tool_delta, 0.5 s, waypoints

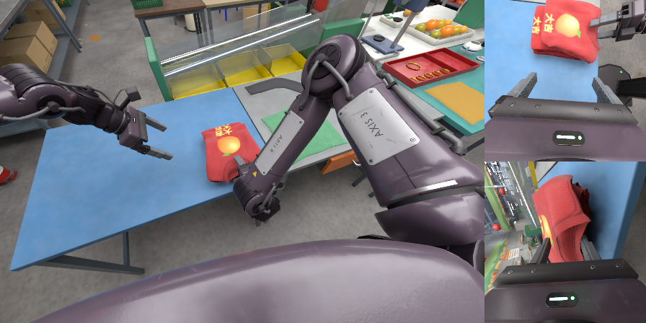R -10 552 348, -33 42 84, 16 91 -39, 57. L -236 433 363, 54 82 21, 37 0 -93, 110. Base. Camera 622, 0 83 56, 100 0 0

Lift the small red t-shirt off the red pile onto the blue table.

R500490491499500500485 L500500500500499500500 B501500500
